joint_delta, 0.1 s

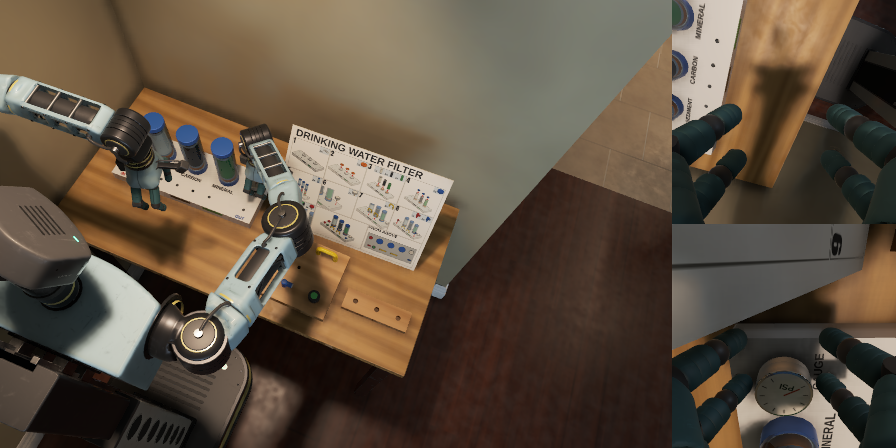R joints 86 15 -109 60 -84 71 43, 569 -100 60, 0 0 -100, -100 -3 0, 47, tips 19 -32 131, 19 31 131, -19 32 131, -19 -32 131. L joints 120 27 -95 115 -62 87 -74, 341 32 311, 0 0 -100, -94 -33 0, 56, tips 19 36 130, 19 -36 131, -19 -36 131, -19 36 131. Torso joints 678. Base. Camera -35 -456 1322, 41 9 -91, 36 -93 8

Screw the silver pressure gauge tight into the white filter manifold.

R500500499501499499502494t500505500i500495500m500495500r500505500 L500500500500500500500501t500501500i500499500m500500500r500500500 B500500500
